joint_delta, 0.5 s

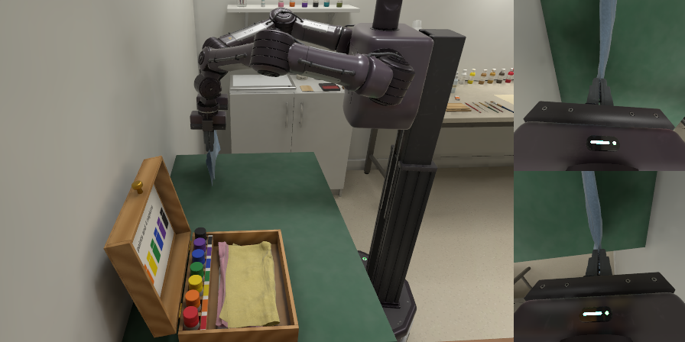R joints 104 11 -117 63 -73 22 45, 602 -92 154, 2 0 -100, 99 13 2, 2. L joints 106 14 -116 73 -72 20 66, 577 87 155, 2 0 -100, -99 -14 -2, 2. Torso joints 734. Base. Camera 310 1136 681, 9 -86 -50, -99 -11 1

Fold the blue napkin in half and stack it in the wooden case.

R560523532701517456722501 L558651513710495442497501 B500500500
